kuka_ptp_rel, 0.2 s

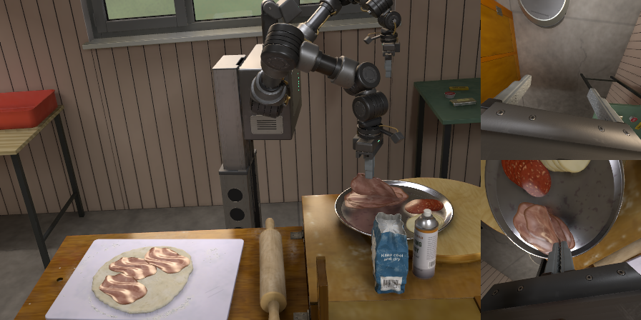R joints -15 134 -1 115 -52 30 -32, 400 -512 244, 1 1 -100, -29 -96 -1, 3. L joints 139 36 -125 110 -75 35 157, 479 296 308, 0 0 -100, 0 100 0, 110. Torso joints 767. Base. Camera 378 -1934 978, -22 88 -43, 98 20 -9

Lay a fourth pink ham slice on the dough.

R: PTP_REL {A1 7.29, A2 0.32, A3 -1.07, A4 -3.03, A5 -7.90, A6 5.93, A7 -7.30}
R: GRIP(0.0)
L: PTP_REL {A1 -0.05, A2 -0.16, A3 0.04, A4 -0.09, A5 0.00, A6 0.04, A7 0.06}
